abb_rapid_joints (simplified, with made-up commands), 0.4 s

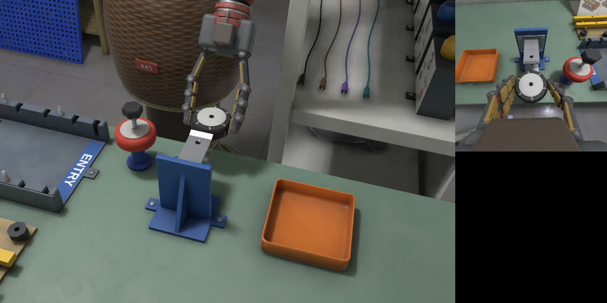R joints -48 -31 86 96 -102 27 138, 434 262 100, 67 7 -74, 10 -99 -1, 73. Torso joints 258. Camera 1018 484 646, -67 -22 -71, -34 94 4
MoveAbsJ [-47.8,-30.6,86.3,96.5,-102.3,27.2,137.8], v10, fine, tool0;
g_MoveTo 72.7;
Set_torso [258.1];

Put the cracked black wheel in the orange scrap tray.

MoveAbsJ [-47.1,-16.0,64.5,100.0,-88.7,20.7,116.6], v300, fine, tool0;
g_MoveTo 59.6;
